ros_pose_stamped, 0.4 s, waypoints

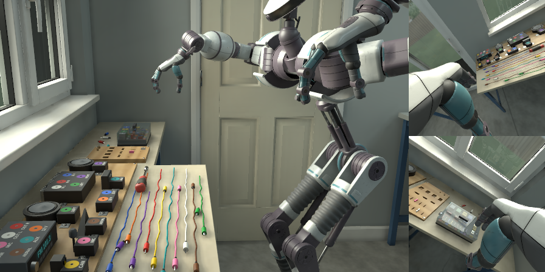R 488 -513 240, 1 1 -100, 97 -26 0, 74, tips 21 10 153, 30 105 155, 5 105 155. L 362 582 369, 0 0 -100, -100 0 0, 119, tips 22 14 152, 30 -130 154, 6 -130 154. Base. Camera 872 1303 487, -29 -93 -25, -96 30 0
right_pose: {position: {x: 0.4885, y: -0.5132, z: 0.2403}, orientation: {x: -0.794, y: -0.608, z: -0.005, w: 0.001}}
right_gripper: {position: 0.0741}
right_thumb: {thumb_x: 0.0214, thumb_y: 0.0104, thumb_z: 0.1529}
right_index: {index_x: 0.0301, index_y: 0.1051, index_z: 0.1547}
right_middle: {middle_x: 0.0053, middle_y: 0.1048, middle_z: 0.1546}
left_pose: {position: {x: 0.3620, y: 0.5819, z: 0.3692}, orientation: {x: 0.706, y: -0.709, z: 0.001, w: 0.002}}
left_gripper: {position: 0.1190}
left_thumb: {thumb_x: 0.0215, thumb_y: 0.0136, thumb_z: 0.1519}
left_index: {index_x: 0.0299, index_y: -0.1297, index_z: 0.1536}
left_middle: {middle_x: 0.0058, middle_y: -0.1302, middle_z: 0.1545}
base: {forward: 0.0000, left: 0.0000, turn_left: 0.000}

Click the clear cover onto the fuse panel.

finished: true
